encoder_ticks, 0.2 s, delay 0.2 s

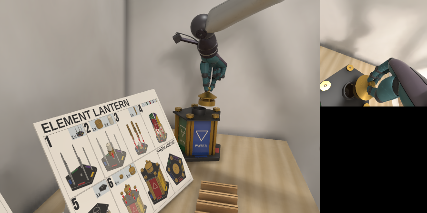R joints -2 27 -24 92 -29 65 102, 484 -241 1046, 0 0 -100, -32 -95 0, 7, tips 15 34 124, 24 55 126, 7 57 126, -10 43 56, -22 41 51. Torso joints 683. Base. Camera 432 821 1255, 20 -94 -26, -98 -21 3
2028,2359,1776,3090,1715,2793,3205,7,15,34,124,24,55,126,7,57,126,-10,43,56,-22,41,51,683,0,0,2048

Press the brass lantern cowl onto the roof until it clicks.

2027,2400,1784,3034,1732,2810,3206,0,16,49,119,22,48,123,6,49,122,-10,43,56,-21,41,52,683,0,0,2048
